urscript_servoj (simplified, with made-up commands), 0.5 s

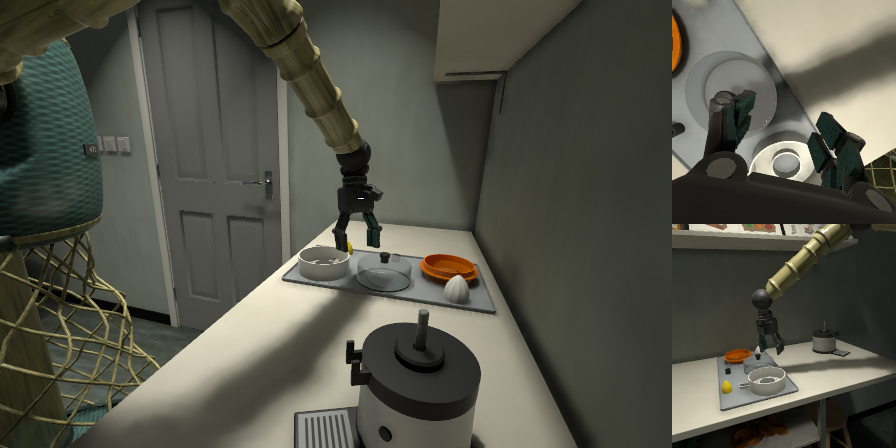R joints 114 21 35 87 112 57 129, 845 -200 979, 3 -19 -98, -99 -17 0, 79. Torso joints 770. Base. Camera 611 -895 1233, 23 94 -26, 97 -24 2
servoj([1.9977, 0.3672, 0.6145, 1.5105, 1.9593, 0.9996, 2.2429])
rq_move(76)
set_torso([0.770])
set_base([0.000, 0.000, 0.0000])

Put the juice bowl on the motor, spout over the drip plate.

servoj([1.9276, 0.2832, 0.6626, 1.4301, 2.0354, 0.9844, 2.3972])
set_base([0.000, 0.000, -0.0001])
